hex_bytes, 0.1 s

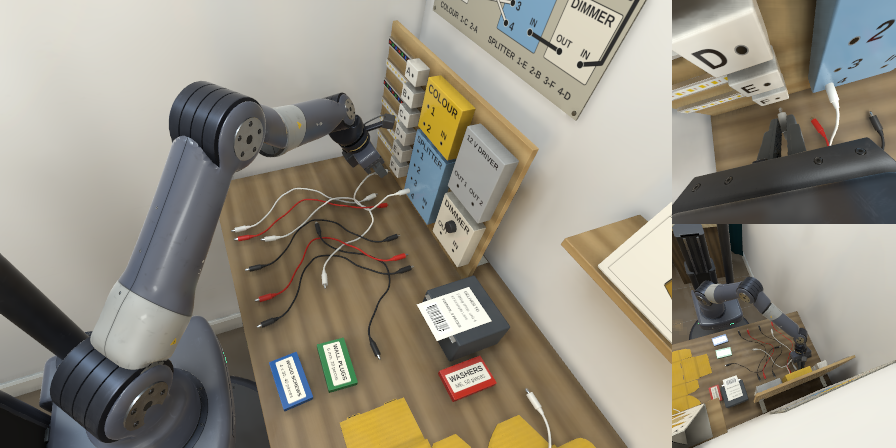R 124 633 723, 52 83 19, 35 0 -94, 11. Base. Camera 719, 2 76 65, 100 -2 0

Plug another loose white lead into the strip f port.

8188018157F28577FBFFF800800800
